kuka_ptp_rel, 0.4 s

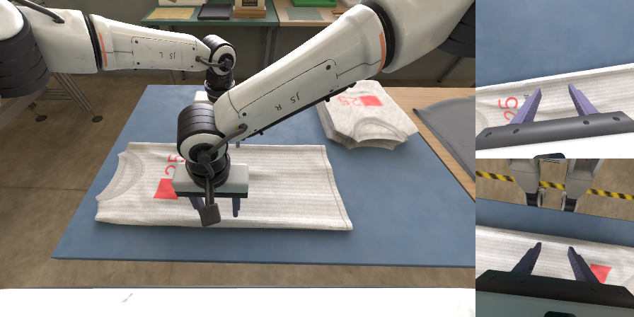R joints 112 -1 -115 108 -74 61 101, 313 46 56, 0 0 -100, 2 100 0, 69. L joints 102 8 -117 69 -69 71 53, 533 41 57, 0 0 -100, -3 -100 0, 71. Torso joints 324. Base. Head 0 53. Camera 144 0 485, 60 0 -80, 0 -100 0

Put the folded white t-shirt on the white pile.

R: PTP_REL {A1 -2.57, A2 -1.36, A3 -2.80, A4 -0.51, A5 -3.22, A6 -2.46, A7 1.51}
L: PTP_REL {A1 -2.98, A2 -0.82, A3 -1.05, A4 -2.00, A5 -1.30, A6 -2.04, A7 -0.21}
